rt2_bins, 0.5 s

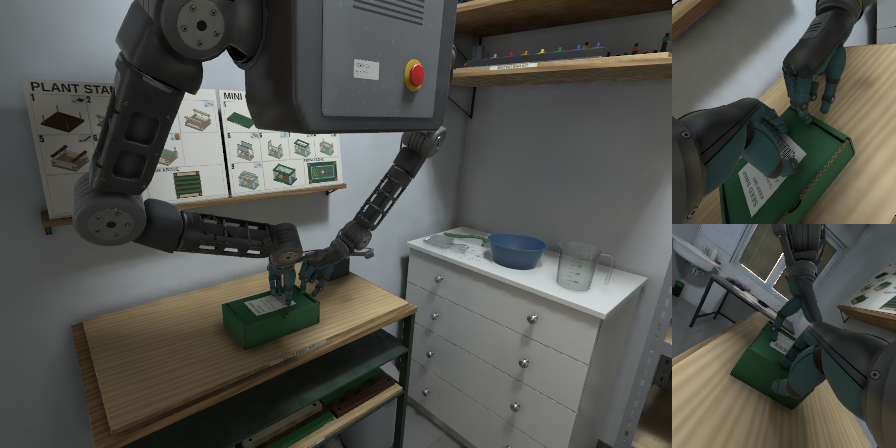R 276 -123 959, 2 43 -90, 4 90 43, 13, tips 15 28 125, 15 68 126, 6 43 74, -10 41 66. L 271 -40 969, 3 -2 -100, -92 39 -3, 43, tips 18 -22 124, 22 -84 125, 4 -77 124, -13 -75 122. Base. Camera -505 443 1446, 73 -62 -29, -64 -77 2

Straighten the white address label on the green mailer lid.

0 128 128 128 128 128 128 229 128 128 128 128 127 128 128 128 128 128 128 128 130 168 128 128 128 128 191 128 126 127 128 131 127 128 131 128 128 129 128 128 128 128
